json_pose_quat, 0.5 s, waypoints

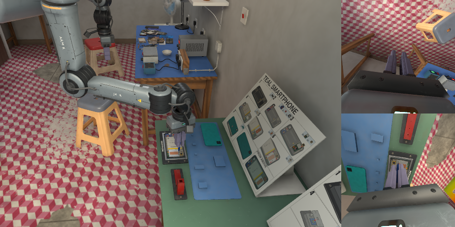R 206 -553 88, 0 0 -100, -87 50 0, 7. L 455 70 191, -1 0 -100, 62 79 -1, 15. Base. Camera -405 -906 721, 68 44 -58, 56 -83 3
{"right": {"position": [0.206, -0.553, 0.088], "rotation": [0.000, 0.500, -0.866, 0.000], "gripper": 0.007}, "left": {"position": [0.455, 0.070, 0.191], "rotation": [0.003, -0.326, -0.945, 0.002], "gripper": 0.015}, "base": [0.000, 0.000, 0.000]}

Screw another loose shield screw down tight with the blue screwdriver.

{"right": {"position": [0.207, -0.553, 0.084], "rotation": [0.000, 0.498, -0.867, -0.001], "gripper": 0.000}}
